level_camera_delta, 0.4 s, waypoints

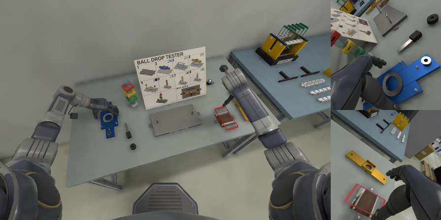R 355 565 429, 0 100 6, 96 -2 28, 96, tips 15 -12 123, 21 106 124, 4 106 125, -13 107 122, -28 104 102. L -339 690 425, 1 100 0, -96 1 -27, 96, tips 15 12 122, 24 -106 124, 6 -107 125, -10 -40 66, -22 -39 60. Base. Head 0 56. Camera 734, 0 83 56, 100 0 0

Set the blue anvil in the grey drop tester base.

R500500500 L500529501500500500500t500500500i500501500m500500500r500500500l500500500 B500500500
